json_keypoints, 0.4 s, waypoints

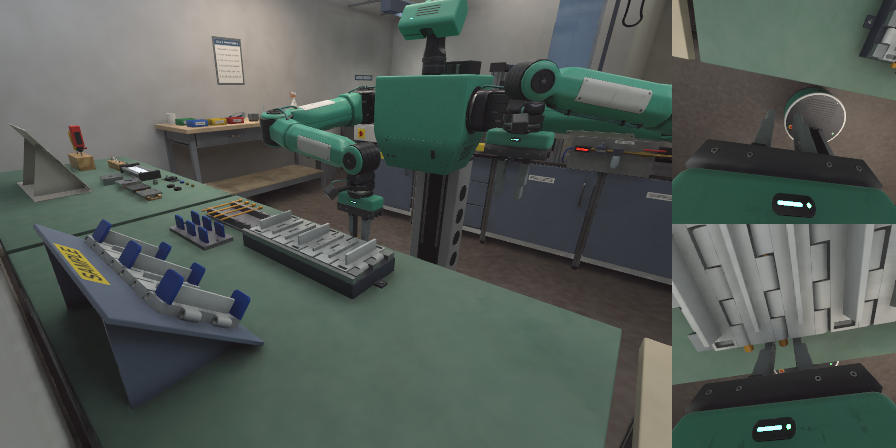R 520 75 44, 0 0 -100, -1 -100 0, 26. L 417 379 209, 0 -1 -100, 1 -100 1, 26. Base. Camera 1154 556 409, -69 -61 -38, -66 75 0
{"right": {"points": [520.1, 74.8, 163.7, 520.1, 97.4, 43.7, 519.7, 51.7, 43.8]}, "left": {"points": [417.2, 379.9, 329.3, 417.5, 356.1, 209.4, 417.0, 402.4, 209.1]}, "base": [0.0, 0.0, 0.000]}

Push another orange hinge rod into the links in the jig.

{"right": {"points": [513.0, 72.9, 182.4, 512.9, 95.8, 62.4, 512.9, 50.0, 62.4]}, "left": {"points": [417.2, 378.9, 329.4, 417.0, 356.0, 209.3, 417.1, 402.3, 209.4]}, "base": [-0.1, 0.0, 0.000]}
